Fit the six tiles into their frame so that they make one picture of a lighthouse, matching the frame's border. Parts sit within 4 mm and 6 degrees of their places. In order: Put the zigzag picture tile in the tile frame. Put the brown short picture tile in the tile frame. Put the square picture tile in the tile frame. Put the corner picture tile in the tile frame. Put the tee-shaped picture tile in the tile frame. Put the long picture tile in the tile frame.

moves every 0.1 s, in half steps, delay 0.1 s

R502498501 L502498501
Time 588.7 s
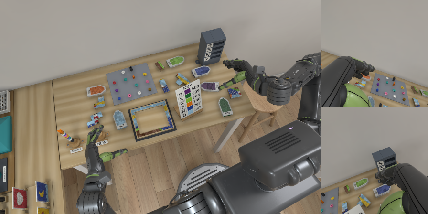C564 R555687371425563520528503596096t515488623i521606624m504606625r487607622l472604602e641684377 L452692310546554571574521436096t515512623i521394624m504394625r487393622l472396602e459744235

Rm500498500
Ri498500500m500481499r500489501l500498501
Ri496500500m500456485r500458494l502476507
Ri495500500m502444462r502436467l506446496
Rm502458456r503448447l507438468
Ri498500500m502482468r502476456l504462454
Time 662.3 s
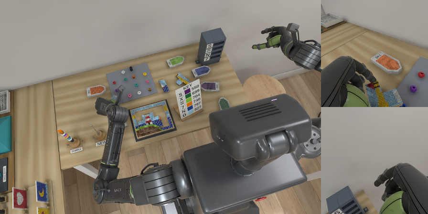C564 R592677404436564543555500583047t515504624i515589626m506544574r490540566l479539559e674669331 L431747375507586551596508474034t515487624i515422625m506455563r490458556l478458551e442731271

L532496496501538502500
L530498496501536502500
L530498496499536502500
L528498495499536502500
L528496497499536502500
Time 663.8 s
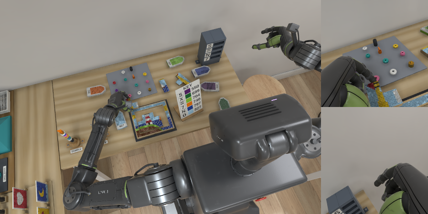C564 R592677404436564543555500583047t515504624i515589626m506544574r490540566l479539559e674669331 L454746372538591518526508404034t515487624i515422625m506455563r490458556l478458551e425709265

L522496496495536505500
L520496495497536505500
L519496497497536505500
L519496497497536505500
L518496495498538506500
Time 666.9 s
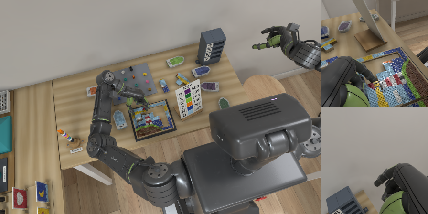C564 R592677405436564543555500583047t515504624i515589626m506544574r490540566l479539559e674669331 L467750364514587453404499471034t515487624i515422625m506455563r490458556l478458551e438711309

L501512498
L499510498
hold
L503500497t502489499r500499500
L505498495
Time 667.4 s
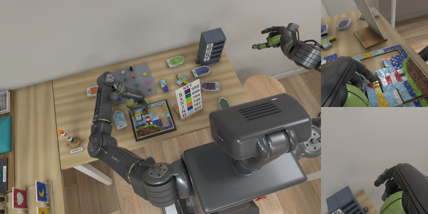C564 R592677405436564543555500583047t515504624i515589626m506544574r490540566l479539559e674669331 L467752364514587453404499471034t515487624i515422625m506455563r490458556l478458551e439712309

L506498493
hold
L503498497
L501498498
L501500498
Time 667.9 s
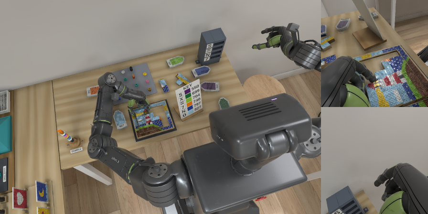C564 R592677405436564543555500583047t515504624i515589626m506544574r490540566l479539559e674669331 L468753363514587453404499471034t517487624i515422625m506455563r490457556l478458551e439713308

hold
L501500498
hold
hold
hold
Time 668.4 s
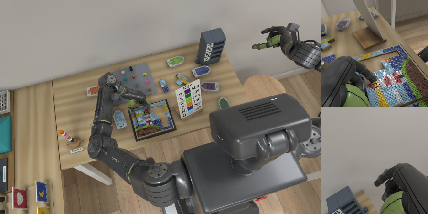C564 R592677405436564543555500583047t515504624i515589626m506544574r490540566l479539559e674669331 L468753363514587453404499471034t517487624i515422625m506455563r490457556l478458551e439713308

Lt500495500i500505500
Lt500499500i500500501
Lt500502500i500498500
Lt500504500i500496500
Lt500509500i500490499m500501503r500501502l500501501
Lt499507500m500501507r500500504l500501504
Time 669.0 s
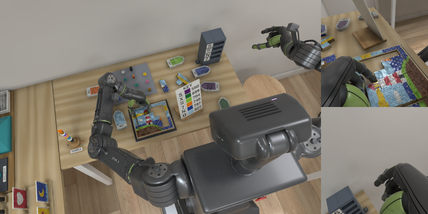C564 R592677405436564543555500583047t515504624i515589626m506544574r490540566l479539559e674669331 L468753363514587453404499471039t516490624i515418626m506455563r490457556l478458551e439713308

Lt499504500i500494500m500502507r500501504l500501503
Lt499500500i500499500m500501507r500503504l501501506
Lm500500505r500502504l501501504
Lr500502504l501501504
Lr500500502
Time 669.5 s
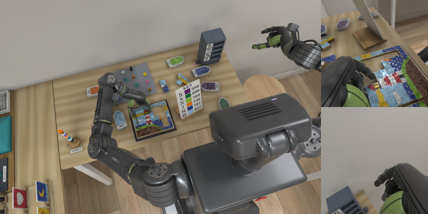C564 R592677405436564543555500583047t515504624i515589626m506544574r490540566l479539559e674669331 L468753363514587453404499471046t515495624i515411625m506457573r490460563l479461558e439713308

Lm500500501r500500502
L499496498r500500502
L499490498r500500502
L498478499
L498468501
L497462503e490480506
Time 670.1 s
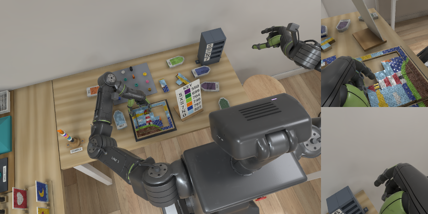C564 R592677405436564543555500583047t515504624i515589626m506544574r490540566l479539559e674669331 L468752363514587453404499471046t515495624i515411625m506457574r490460566l479461559e438712308

L499462504e492480508
L499470504
hold
hold
L499498498
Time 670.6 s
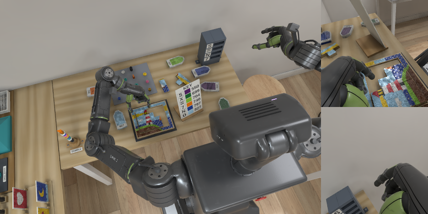C564 R592677405436564543555500583047t515504624i515589626m506544574r490540566l479539559e674669331 L468743364514587453404499471046t515495624i515411625m506457574r490460566l479461559e437708309

hold
hold
L513496512496496499500t500494500i500506500
L532496527490494497500t500498500i500502500
L554506544485490496500t500494500i500506500m500500499r500499499l500500499
L567516558481486493500i500505500m500500501r500499500l500500501
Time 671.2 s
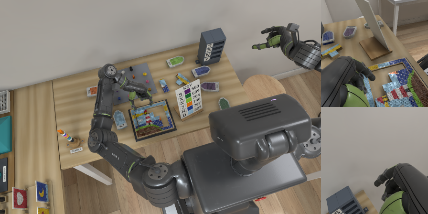C564 R592677404436564543555500583047t515504624i515589626m506544574r490540566l479539559e674669331 L473743368517584449405499468041t515492624i515415625m506457574r490460566l479461559e440709313

L574518563481482493500m500500501
L576514564483478493500t500496500i500505500m500500501l500500501
L575508562488478492500i500503500
L575502560491476494500t500497500
L575496560497476497500i500503500m500500499
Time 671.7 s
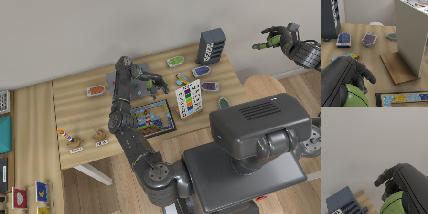C564 R592677405436564543555500583047t515504624i515589626m506544574r490540566l479539559e674669331 L494747385533573441413499451032t515487624i515422625m506457575r490459566l478461560e457708329

L575492560502476501500t500494499i500508499m500500497r500500498l501500498
L576486558507478504500t500498500i500502500m500500499r500501500l501500500
L576484556514480510500i500497500m500500501
L575482553521482516500r500500501e521492514
L570488548522486518500t500501500e520490512
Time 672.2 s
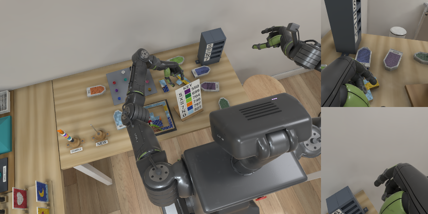C564 R592677405436564543555500583047t515504624i515589626m506544574r490540566l479539559e674669331 L515745402540578452424499435028t515484624i515424625m506457574r490460566l479461560e469706337

L549502532519490515500
L526514517512494509500
L509510506
hold
L499500498
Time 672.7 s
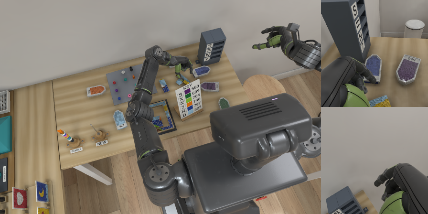C564 R592677405436564543555500583047t515504624i515589626m506544574r490540566l479539559e674670332 L524746410535586464429499430030t515484624i515422625m506457575r490460566l479461560e473705339

hold
L499500496
L500514492502502501500
L499530489
L499540489
L500538494
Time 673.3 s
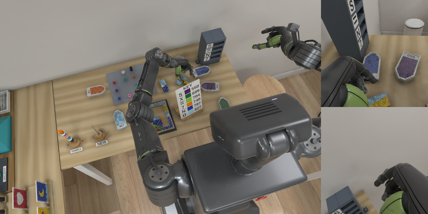C564 R592677405436564543555500583047t515504624i515589626m506544574r490540566l479539559e674670332 L524750409534587464428500431030t515484624i515422625m506457575r490460566l479461560e473707338

L501526496
L501512498
L499504498
hold
hold
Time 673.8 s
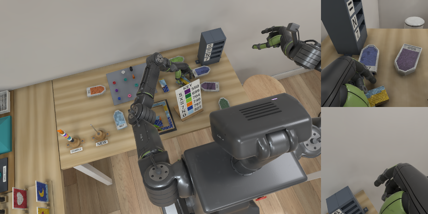C564 R592677405436564543555500583047t515504624i515589626m506544574r490540566l479539559e674670332 L524756408534587464428500431030t515484624i515422625m506457575r490460566l479461560e475710337

hold
hold
hold
L499496498
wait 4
L499502498
L499504498
L499504496
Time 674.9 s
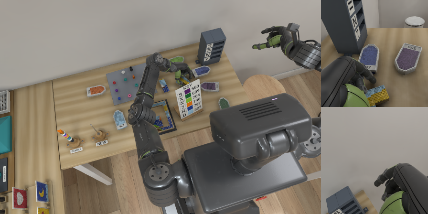C564 R592677405436564543555500583047t515504624i515589626m506544574r490540566l479539559e674670332 L524757408534587464428500431030t515484624i515422625m506457575r490460566l479461560e475710337

L499504496
L499504498
L499498498
hold
hold
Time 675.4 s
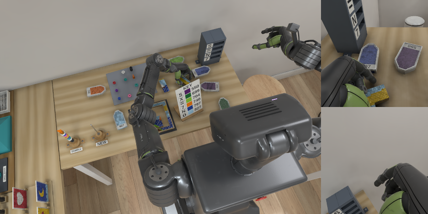C564 R592677404436564543555500583047t515504624i515589626m506544574r490540566l479539559e674670332 L524757408534587464428500431030t516484624i515422625m506457575r490460566l479461560e476710337

hold
hold
hold
L499494498t499500500
L499492498
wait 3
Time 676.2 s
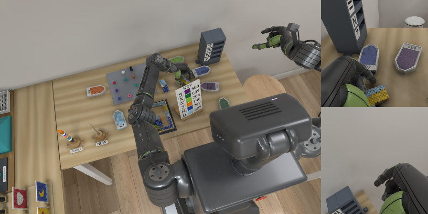C564 R592677405436564543555500583047t515504624i515589626m506544574r490540566l479539559e674670332 L524757408534587464428500431030t515484624i515422625m506457575r490460566l479461560e475710337

Lt501488500i500512500
hold
Lt500489500i500512500
Lt500496500i500502500
Lt500497499i500505499m500500499r500500499l500500499
Lt501493498i501509498m500500497r500500497l500500497
Li501510497
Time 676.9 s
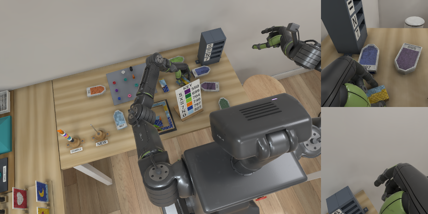C564 R592677405436564543555500583047t515504624i515589626m506544574r490540566l479539559e674670332 L524757408534587464428500431013t515473624i515433626m506457574r490460566l479461560e475710337

Lt500491498i501510497m500500497r500500497l501500497
Li501509498m500500497r500500497l501499497
Lm500500497
Lt501490498m500500497r500500497l500500498
L499486498m500500497r500500497l500500498
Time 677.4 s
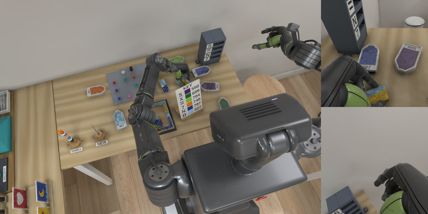C564 R592677405436564543555500583047t515504624i515589626m506544574r490540566l479539559e674670332 L524757408534587464428500431012t515473624i515435625m506456570r490460561l479460555e475710337

L495468495500496500500
L486454492499486498500m500500497r500499497l500499498
L473456486499476498500
L466466480499470498500m500500497l500499498
L463478477497466497500
